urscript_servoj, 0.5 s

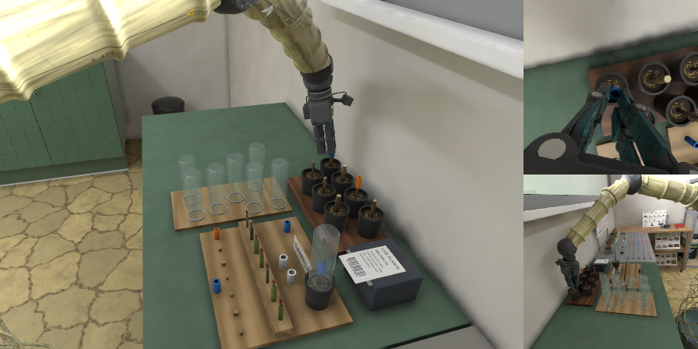R joints 110 19 25 62 -52 -54 -91, 976 -344 136, 9 -19 -98, -91 -41 -1, 15. Torso joints 720. Base. Camera 133 -760 644, 66 51 -55, 62 -79 1
servoj([1.9217, 0.3359, 0.4369, 1.0867, -0.9066, -0.9483, -1.5954])
rq_move(222)
set_torso([0.720])
set_base([0.000, 0.000, 0.0000])

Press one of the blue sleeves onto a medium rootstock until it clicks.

servoj([1.8832, 0.3284, 0.4362, 1.0578, -0.9014, -0.9330, -1.6031])
rq_move(255)
set_base([0.000, 0.000, -0.0002])
